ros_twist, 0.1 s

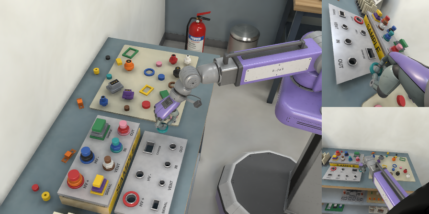R 527 387 67, -5 -7 -100, 67 74 -8, 0, tips 18 39 104, 19 55 103, 7 34 78, -8 30 70, -17 31 63. Base. Camera 230 1204 1086, 25 -64 -72, -93 -38 1

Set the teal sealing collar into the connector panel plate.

twist: {linear: {x: -0.113, y: 0.198, z: 0.002}, angular: {x: 0.00, y: 0.00, z: 0.00}}
gripper: {position: 0.000}
thumb: {thumb_x: 0.000, thumb_y: 0.000, thumb_z: 0.000}
index: {index_x: 0.000, index_y: 0.000, index_z: 0.000}
middle: {middle_x: 0.000, middle_y: 0.001, middle_z: -0.012}
ring: {ring_x: 0.000, ring_y: 0.000, ring_z: 0.000}
little: {little_x: 0.000, little_y: 0.000, little_z: 0.000}
cmd_vel: {linear: {x: 0.000, y: 0.000}, angular: {z: 0.00}}
